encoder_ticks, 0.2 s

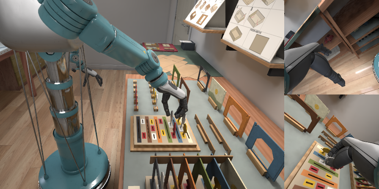R joints 37 53 -74 82 13 -44 82, 465 -391 926, 2 -6 -100, 95 -32 4, 16, tips 15 31 125, 21 61 126, 4 62 125. L joints 15 36 -116 60 -49 -49 153, 144 310 718, -1 0 -100, -100 0 1, 96, tips 15 12 123, 21 -106 124, 4 -106 125. Torso joints 536. Base. Camera 211 -911 1317, 21 85 -49, 98 -21 5
2467,2648,1204,2978,2192,1542,2978,16,15,31,125,21,61,126,4,62,125,2220,2454,727,2733,1486,1487,3790,96,15,12,123,21,-106,124,4,-106,125,536,0,0,2048

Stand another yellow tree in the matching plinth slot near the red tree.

2467,2649,1204,2981,2193,1541,2977,16,15,31,125,21,62,126,4,62,125,2220,2454,727,2733,1486,1487,3790,96,15,12,123,21,-106,124,4,-106,125,536,0,0,2048
